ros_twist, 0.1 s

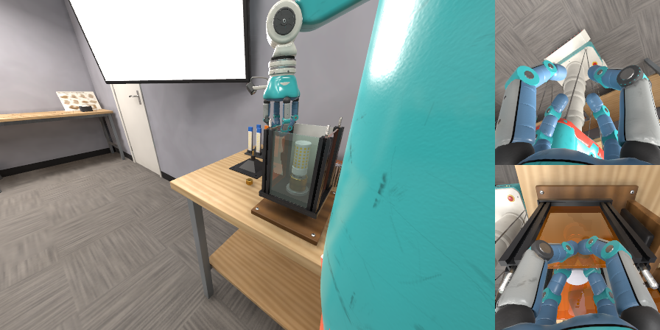R 282 -479 980, -5 -3 -100, -75 -66 6, 2, tips 0 -8 122, 9 0 122, 0 7 122, -7 0 122. L 270 331 1093, 0 2 -100, 98 17 0, 35, tips 0 24 123, 24 0 123, 0 -25 123, -24 0 123. Base. Head -57 24. Camera 126 -78 1075, 49 -77 -41, -84 -54 0

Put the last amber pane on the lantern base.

right_twist: {linear: {x: 0.005, y: -0.005, z: -0.014}, angular: {x: 0.00, y: 0.00, z: 0.00}}
right_gripper: {position: 0.000}
right_thumb: {thumb_x: 0.000, thumb_y: 0.000, thumb_z: 0.000}
right_index: {index_x: 0.010, index_y: 0.000, index_z: 0.000}
right_middle: {middle_x: 0.000, middle_y: 0.000, middle_z: 0.000}
right_ring: {ring_x: 0.000, ring_y: 0.000, ring_z: 0.010}
left_twist: {linear: {x: 0.000, y: 0.000, z: 0.000}, angular: {x: 0.00, y: 0.00, z: 0.00}}
left_gripper: {position: 0.035}
left_thumb: {thumb_x: 0.000, thumb_y: 0.000, thumb_z: 0.000}
left_index: {index_x: 0.000, index_y: 0.000, index_z: 0.000}
left_middle: {middle_x: 0.000, middle_y: 0.000, middle_z: 0.000}
left_ring: {ring_x: 0.000, ring_y: 0.000, ring_z: 0.000}
cmd_vel: {linear: {x: 0.000, y: 0.000}, angular: {z: 0.00}}
head: {pan: 0.00, tilt: 0.00}
